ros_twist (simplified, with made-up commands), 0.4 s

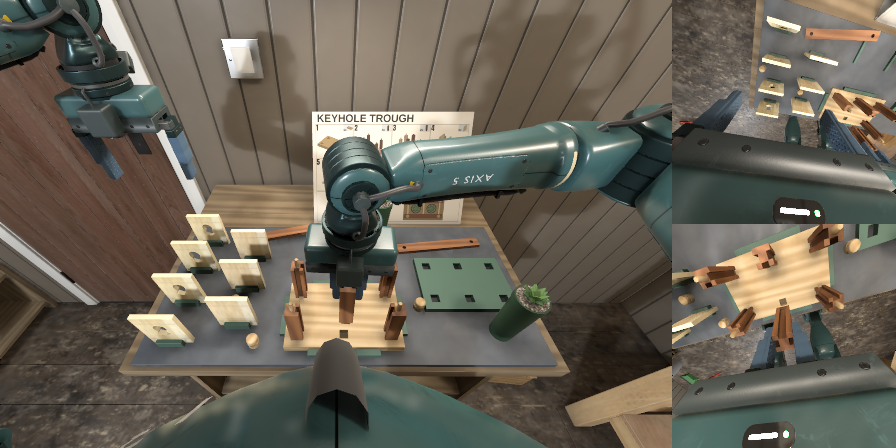R 333 -17 190, -1 0 -100, -5 -100 0, 23. L 475 295 310, -1 0 -100, 0 -100 0, 110. Base. Head 0 45. Camera 111 0 554, 71 0 -71, 0 -100 0

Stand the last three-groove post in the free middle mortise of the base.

right_twist: {linear: {x: -0.002, y: 0.005, z: -0.120}, angular: {x: -0.01, y: 0.00, z: 0.12}}
right_gripper: {position: 0.000}
left_twist: {linear: {x: 0.000, y: 0.000, z: 0.000}, angular: {x: 0.00, y: 0.00, z: 0.00}}
left_gripper: {position: 0.110}
cmd_vel: {linear: {x: 0.000, y: 0.000}, angular: {z: 0.000}}
head: {pan: 0.00, tilt: 0.00}
